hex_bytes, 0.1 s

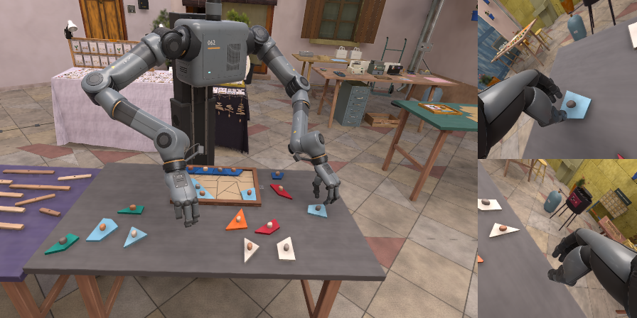R -113 531 592, 0 100 1, 43 1 -90, 27, tips 17 25 124, 25 68 125, 6 68 124, -13 40 67. L 360 616 824, 0 100 0, -62 0 79, 27, tips 17 -25 124, 25 -69 125, 6 -68 124, -13 -40 66. Base. Camera 674, 3 49 87, 100 -6 0

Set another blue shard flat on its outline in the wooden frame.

7F380E7FD800800800B78800800800800800800800800800800800800800800800800800800B7E800800800800800800800800800800800800800800800
